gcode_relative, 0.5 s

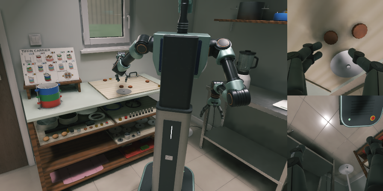R 161 -267 794, 0 0 -100, 0 100 0, 126, tips 0 -75 146, 12 74 147, -12 74 147. L 507 527 886, -1 -1 -100, -8 -100 1, 56, tips 0 37 145, 12 -35 147, -12 -36 146. Base. Camera -1196 -32 1465, 91 18 -38, 21 -98 3

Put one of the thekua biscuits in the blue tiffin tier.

T1 G91 G1 X0.2 Y-0.1 Z-0.1
T2 G91 G1 X8.8 Y9.6 Z-52.0 A0.2 B0.0 C0.3 S56.0
